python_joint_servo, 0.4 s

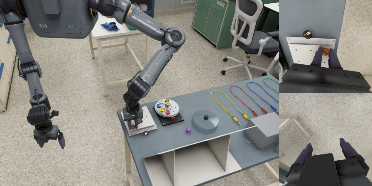R joints 15 -8 -32 79 11 -96 21, 463 -2 857, 0 0 -100, 0 -100 0, 94. L joints 28 69 -62 109 -65 -27 -47, 320 376 857, 0 0 -100, 25 -97 0, 24. Torso joints 535. Base. Camera 1034 444 1717, -75 -4 -66, -6 100 1
right.servo_j([0.257, -0.139, -0.551, 1.377, 0.196, -1.669, 0.372])
right.gripper.move(0.094)
left.servo_j([0.496, 1.204, -1.077, 1.896, -1.143, -0.473, -0.824])
left.gripper.move(0.024)
torso.move(0.535)
base.move(0.000, 0.000, 0.000)

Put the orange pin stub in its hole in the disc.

left.servo_j([0.512, 1.260, -1.046, 1.972, -1.197, -0.442, -0.714])
left.gripper.move(0.000)
